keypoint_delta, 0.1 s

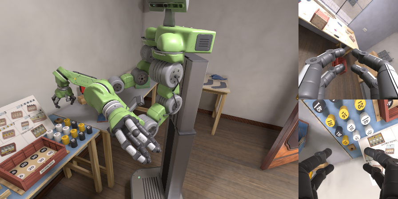R -540 525 889, -30 90 32, -75 -1 -66, 62, tips 19 -39 146, 18 39 147, -18 39 147, -18 -39 146. L 15 291 270, 66 26 -70, -39 -68 -62, 12, tips 18 14 147, 18 -14 147, -18 -14 147, -18 14 146. Base. Camera 1620, 2 47 88, 100 -5 0

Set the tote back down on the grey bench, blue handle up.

R528523501500482528487489529t500500500i500500500m500500500r500499500 L501500498502504503499498497t500500500i500500500m500500500r500500500 B500500500
